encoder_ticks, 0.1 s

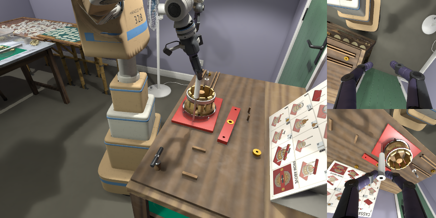R joints 131 61 -118 131 -72 3 54, 373 -329 1071, 33 9 -94, -26 97 0, 12, tips 0 -15 145, 0 14 146. L joints 126 46 -123 112 -75 20 72, 365 336 1050, 0 0 -100, -18 98 0, 40, tips 0 29 146, 0 -28 147. Torso joints 560. Base. Camera 334 -966 1394, -11 79 -61, 99 13 0
3533,2740,708,3542,1233,2081,2663,12,0,-15,145,0,14,146,3487,2567,646,3318,1192,2280,2862,40,0,29,146,0,-28,147,560,0,0,2048

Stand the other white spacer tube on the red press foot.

3482,2745,695,3545,1261,2025,2654,0,0,5,136,0,-15,131,3486,2567,646,3317,1192,2280,2862,40,0,29,146,0,-28,147,560,0,0,2048
